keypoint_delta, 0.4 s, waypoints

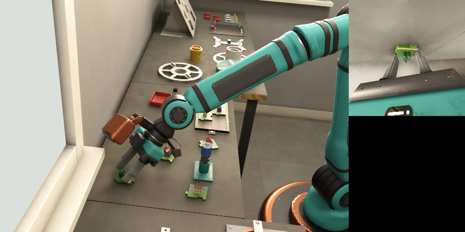R -93 660 790, -61 74 -28, 41 0 -91, 46. Camera 685, 4 51 86, 100 -7 0

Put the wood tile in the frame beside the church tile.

R500501500504499489494499511
